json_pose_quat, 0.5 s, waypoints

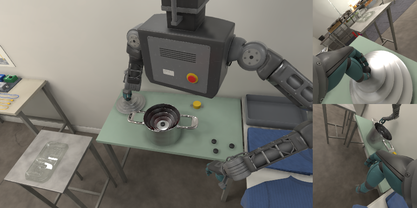R -241 -246 213, -7 -15 -99, 46 87 -17, 79, tips 15 0 124, 21 93 125, 4 94 126, -12 94 122. L 184 572 70, 0 0 -100, 100 -2 0, 23, tips 16 -28 124, 25 -66 125, 6 -67 125, -10 -40 63. Base. Camera -692 -292 1171, 58 40 -71, 47 -87 -11
{"right": {"position": [-0.241, -0.246, 0.213], "rotation": [0.017, -0.240, -0.967, 0.083], "gripper": 0.079, "thumb": [0.015, 0.000, 0.124], "index": [0.021, 0.093, 0.125], "middle": [0.004, 0.094, 0.126], "ring": [-0.012, 0.094, 0.122]}, "left": {"position": [0.184, 0.572, 0.070], "rotation": [0.000, -0.713, -0.701, -0.002], "gripper": 0.023, "thumb": [0.016, -0.028, 0.124], "index": [0.025, -0.066, 0.125], "middle": [0.006, -0.067, 0.125], "ring": [-0.010, -0.040, 0.063]}, "base": [0.000, 0.000, 0.000]}

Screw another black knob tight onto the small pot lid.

{"left": {"position": [0.185, 0.571, 0.068], "rotation": [-0.005, -0.974, -0.228, 0.000], "gripper": 0.008, "thumb": [0.018, -0.061, 0.110], "index": [0.021, -0.047, 0.119], "middle": [0.005, -0.049, 0.118], "ring": [-0.010, -0.041, 0.058]}}
